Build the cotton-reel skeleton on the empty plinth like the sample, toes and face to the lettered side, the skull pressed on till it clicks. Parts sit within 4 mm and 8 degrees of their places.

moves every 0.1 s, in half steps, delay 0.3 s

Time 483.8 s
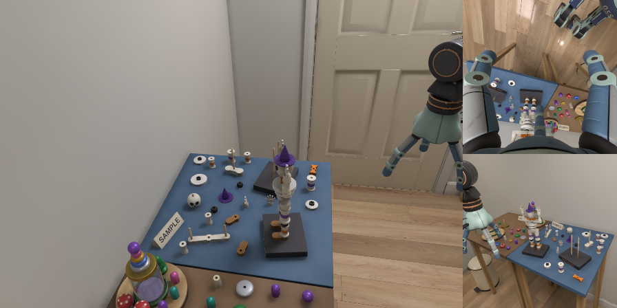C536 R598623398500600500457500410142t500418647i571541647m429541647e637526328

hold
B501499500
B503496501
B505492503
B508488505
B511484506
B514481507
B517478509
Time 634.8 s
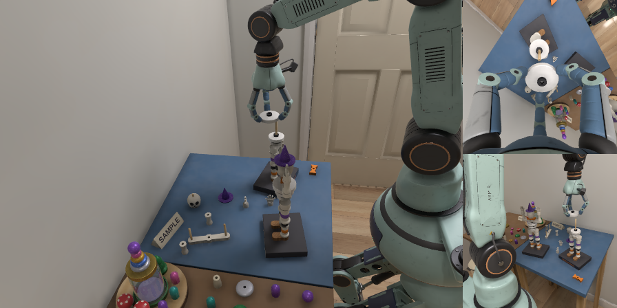C536 R517617462501600500505500400053t500469646i533518646m470518646e588527421

R525508523500500502500
R515512513
R504514504
R500520500
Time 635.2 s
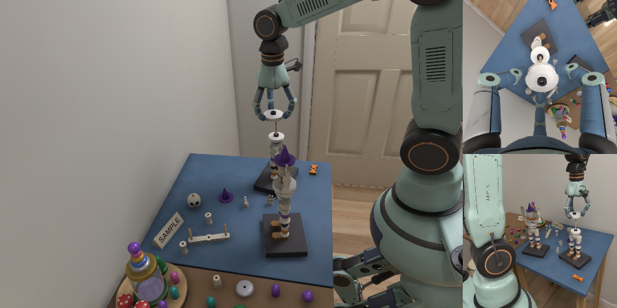C536 R521618466499600499505499400053t500469646i533518646m470518646e590527421

R500526498i494498499m506496498
R500540500
R500552500
R498550500
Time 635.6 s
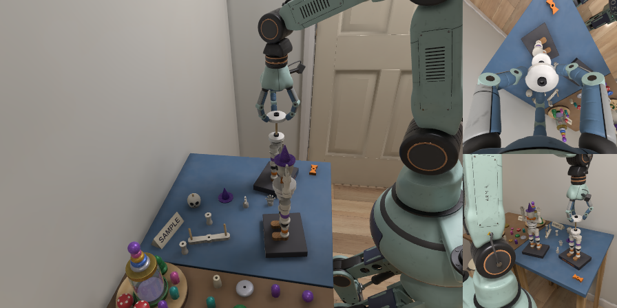C536 R522622467499600500505500400053t500469646i533518646m470518646e589527421

R500538500
R500524500
R500512500
hold
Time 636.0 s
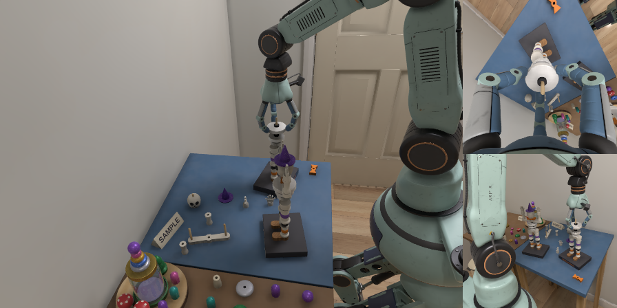C536 R522632467499600500505500400053t500469646i533519646m470517646e585528424

hold
Rt500503499i496498500m505497499
Rt500501500i499499500m502499500
Rt500499500i501501500m499501500
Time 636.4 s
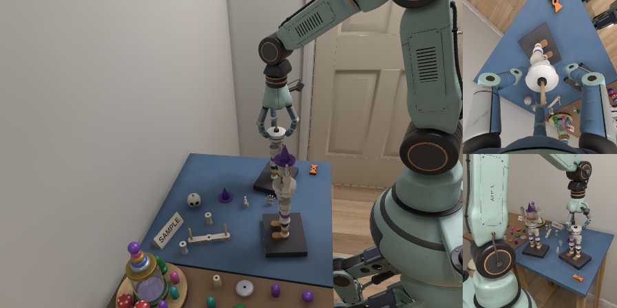C536 R522635467499600500505500400053t500469646i533519646m470518646e585528424

Rt500497500i503502500m497502500
Rt500495500i504503500m496502500
Rt500488500i508504500m492504500
Ri504502500m494503500
Ri501500500m496502500
hold
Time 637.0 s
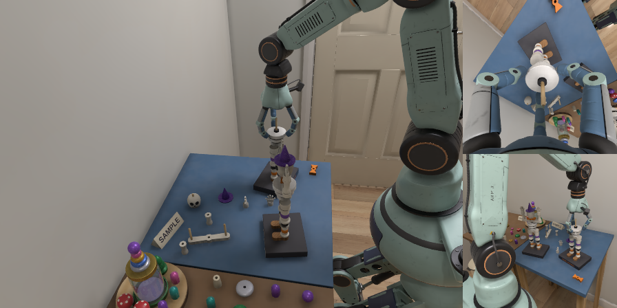C536 R522635467499600500505500400061t500465647i536521646m467520647e585528424

hold
hold
hold
hold
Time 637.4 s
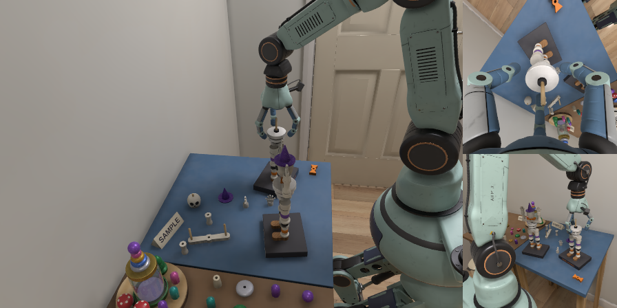C536 R522635467499600500505500400072t500456646i538522646m462522647e585528424

hold
R500484500
R500464500
R500440500
R498424496498502500500t500506500i495497500m505497500
R490432488498506500500t500512500i490494500m510494500
R479456477500512500500t500512500i490494500m510494500
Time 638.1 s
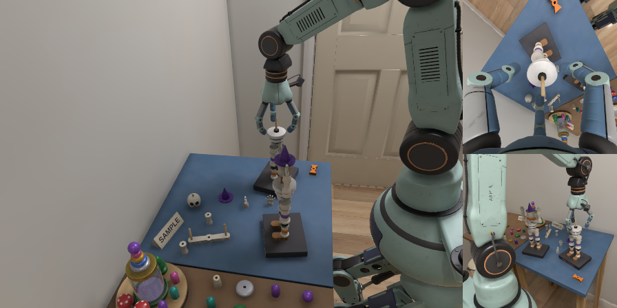C536 R522627467499600500505500400072t500456646i538522646m462522647e588527422

R460496460500520498500t500502500i498499500m503499500
R450530444500526498500t500504499i494496498m506496498
R443550436500530500500t500501500i498499500m502499500
R441556436500532500500t500506499i494496499m506496499
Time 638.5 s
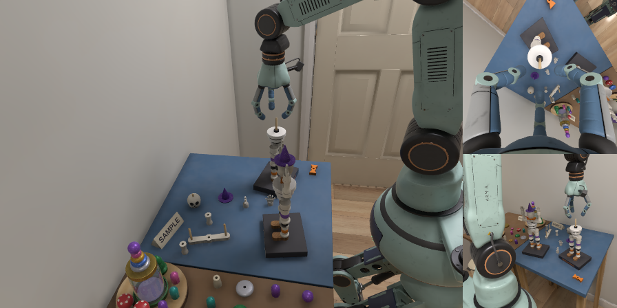C536 R517618461499600500496500400051t500467647i529517647m471517647e589527421

R441560436498532500500i496498499m504498499
R441560434498532502500t500501500i499500500m501500500
R441560434500530502500t500503499i496498499m504498499
R441560434500532500500t500499501i502501501m498501501
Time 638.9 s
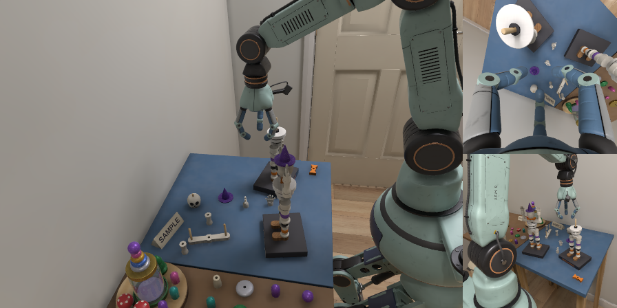C536 R504630448500600500473500404042t500470646i525514646m475514646e579530423

R441558436498532500500
R441560436498532502500
R441560436498532502500
R441558436498532500500
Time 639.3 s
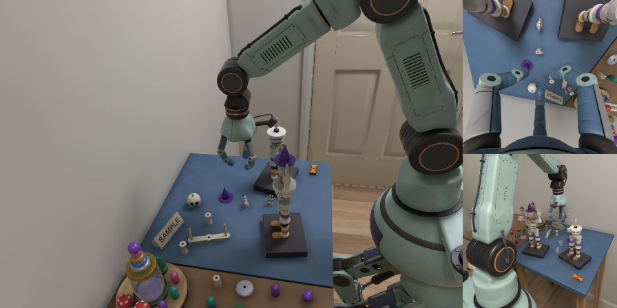C536 R491643433500600500451501413042t500471646i525514646m475514646e565535423

R441558434500532500500
R441558436500530502500
R448552444500528502500
R458544454498524500500
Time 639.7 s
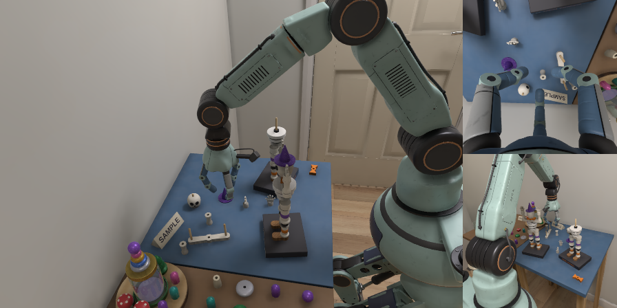C536 R478656419501600500431501428044t500470647i526515646m474515646e550545419

R471530467498516500500
R481518479500510502500
R492508490
hold
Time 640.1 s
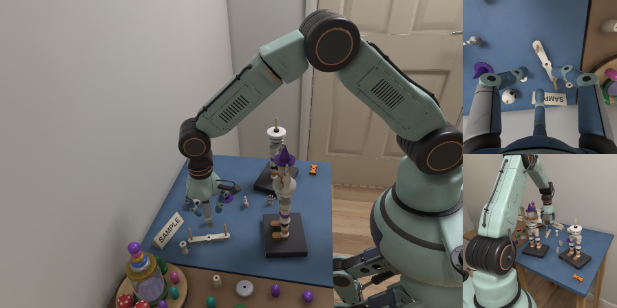C536 R469665409501600500420501441044t500470647i526515646m474515646e540554415

hold
hold
hold
R500512502
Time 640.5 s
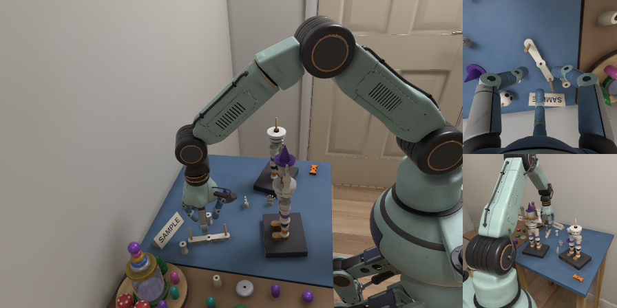C536 R468666408500600501418500442044t500470647i526515646m474515646e539555414

R500526502
R500544502500502500500
R500556500
R500554500
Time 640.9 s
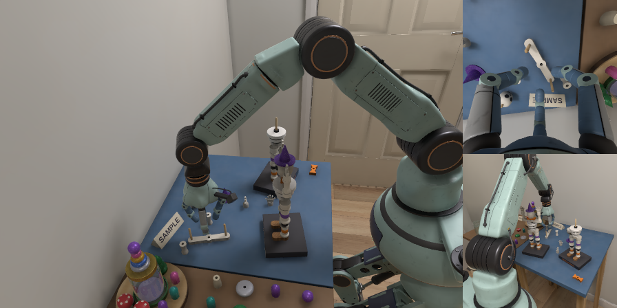C536 R468669408500600500418500442044t500470647i526515646m474515646e538556414

R500544500
R500530500
R500518500
R500508500
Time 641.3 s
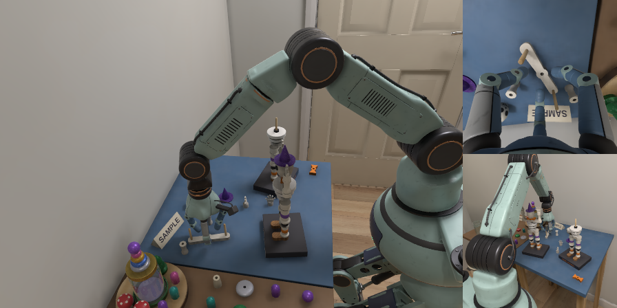C536 R468680408500600500418500443044t500470647i526515646m474515646e534561414

hold
Rt500505500i497498500m504498500
hold
Rt500505500i496498500
Rt500505500i496498500m504498500
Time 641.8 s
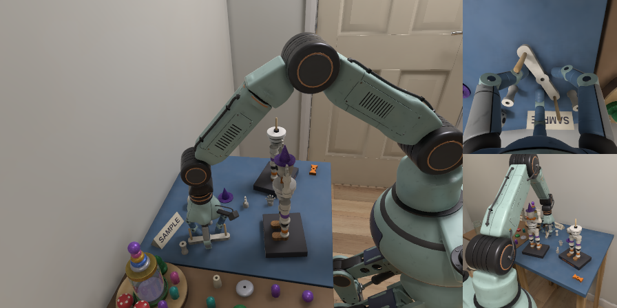C536 R468682408500600500418500443044t500470647i526515646m474515646e533563414

Rt500505500m504498500
Rt500505500i497498500
Rt500505500i497498500m504498500
Rt500505500i496498500m504498500
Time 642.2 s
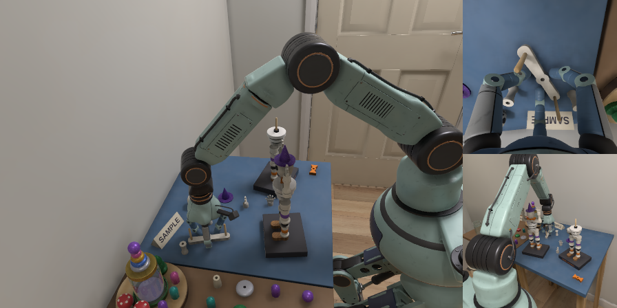C536 R468682408500600501418500443033t500476647i522513646m479512646e533563414

Rt500505500i501500500m504498500
Rt500506500m504497500
Rt500506500m505497500
Rt500506500
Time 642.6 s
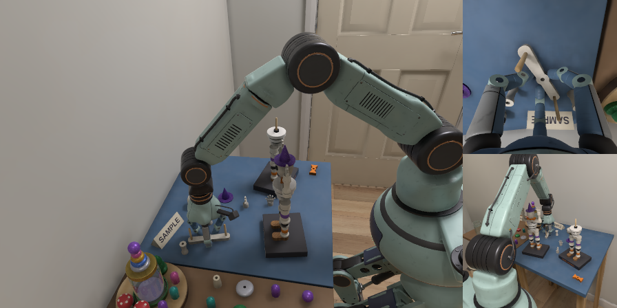C536 R468682408500600501418500443026t500481647i520511647m482510647e533562414

Rt500506500i499500500m505498500
Rt500507499i499500500m505497500
Rt500507499m505497500
Rt500501499m506497499
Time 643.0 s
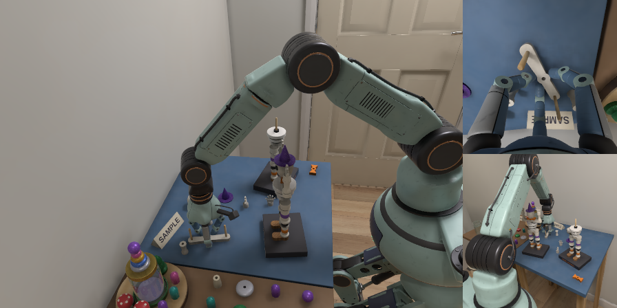C536 R468682408500600501418500443021t500486648i523513647m486508647e533562414

Rm506497499
Rt500502499i498499499m502500499
Rt500506498i493497498m506498497
Rt500507498i492496497m506498496
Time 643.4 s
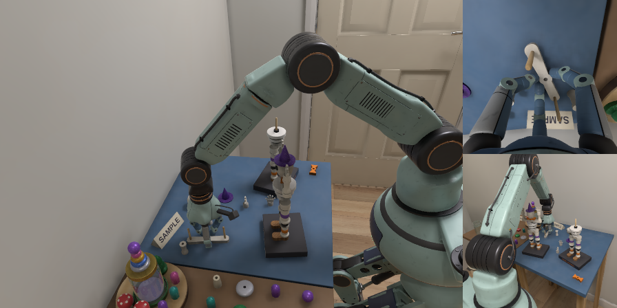C536 R468682408500600500418500443015t500491647i523513647m490505647e533562414

Rm507497496
Rt500504498
hold
hold
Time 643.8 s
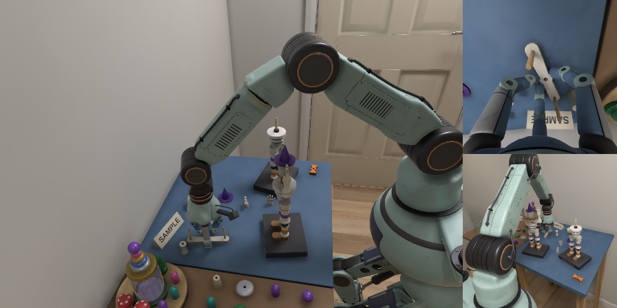C536 R468682408500600500418500443012t500493646i523513647m491504647e533562414

R500484502
R502462504500498500500
R513434514500492500500m506498497
R525414527500486500500
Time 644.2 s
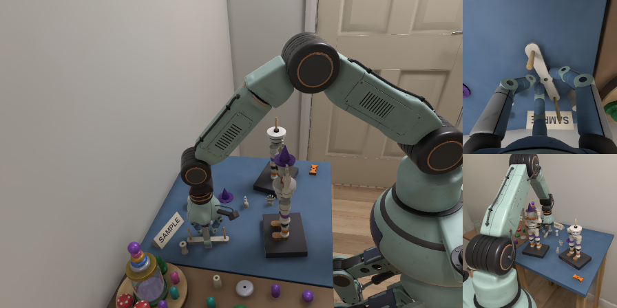C536 R468682408500600500418500443012t500493646i523513647m492504646e534562414

R536408541500480500500
R544412550500474498500
R546416554500472498500
R548416556500472498500
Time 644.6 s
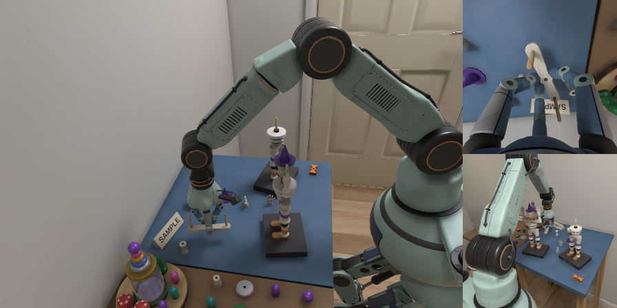C536 R471667412499600500423500437012t500493646i523513647m492504646e544551417

R550416556500472498500
R550418558500470500500
R552420560502468500500
R555424564502468498500
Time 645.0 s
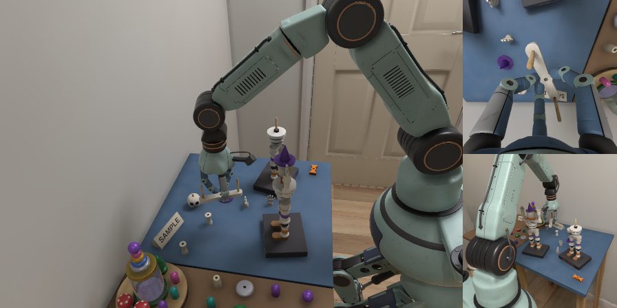C536 R482648424500600500437500422012t500493646i523513647m492504646e558539421

R557432566502466498500m506499497
R559436570500464498500
R561442570500464498500
R563448574502464500500
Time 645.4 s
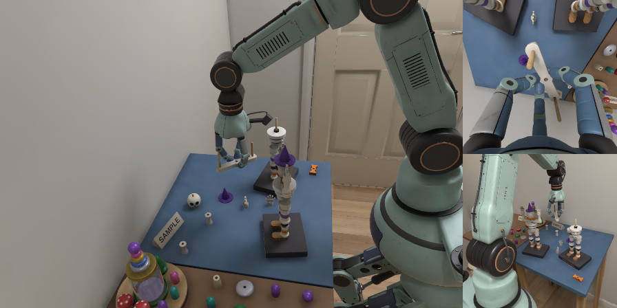C536 R494631437500600500458500409012t500493646i523513647m492504646e574532423

R563452574502464500500
R559458568500466498500
R548476556500470498500
R536496543502478500500
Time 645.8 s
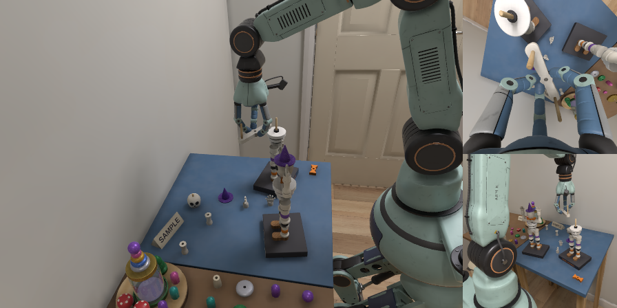C536 R508619453499600500484500401012t500493646i523513647m492504646e586528422

R519512525502488500500
R506522510
R502518502502498498500
hold
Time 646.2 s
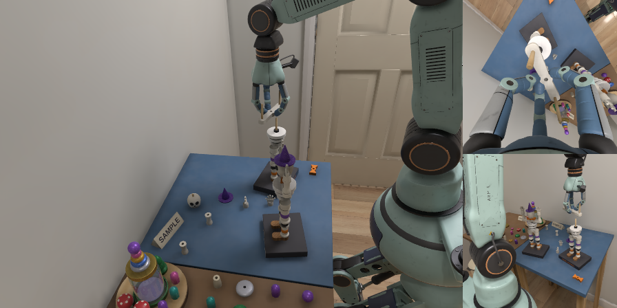C536 R518615463499600499504499400012t500493646i523513647m492504646e589527421

R500500500i492497497m506500498
hold
hold
hold
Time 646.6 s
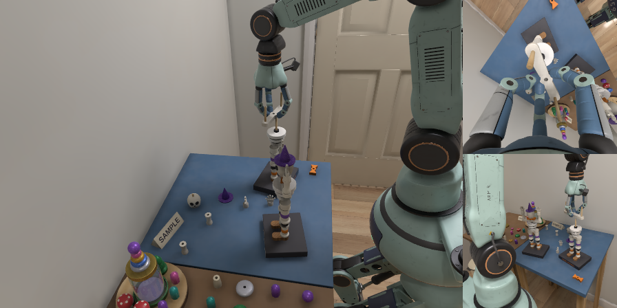C536 R518617464500600500505500400012t500493646i523513647m492504646e589527421

hold
R502500504498496500500
R506502510498492500500
R509504514500488498500
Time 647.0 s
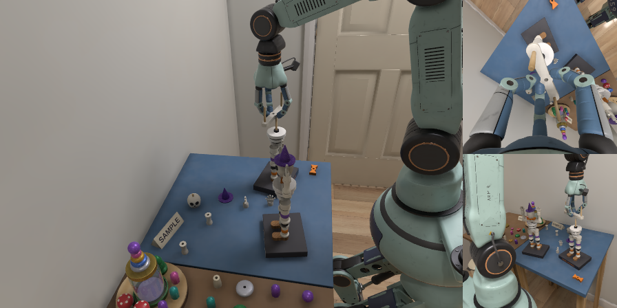C536 R518617464500600500505500400012t500493646i522514647m491505647e589527421

R509504514500486498500
R506508510498490500500
R504514506500494500500
R502516502
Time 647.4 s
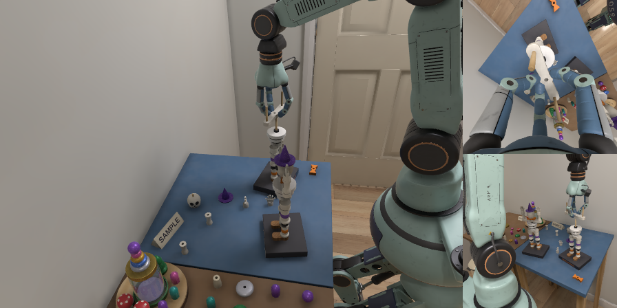C536 R520618466501600500512499401012t500493646i522514647m491505647e588527422

R500516500
R500528500
R500540500i493495497
R500540500
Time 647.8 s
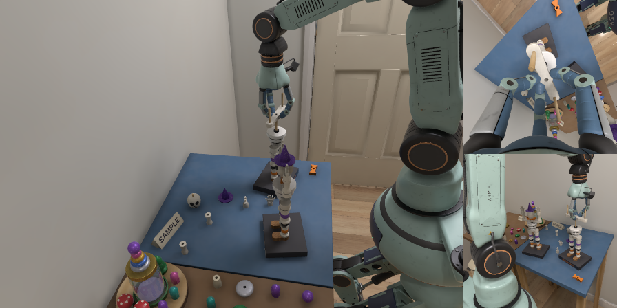C536 R520621467501600499516499401012t500493646i522514647m491505647e587527422

R498530500
R500520500
R502512500
R500504500
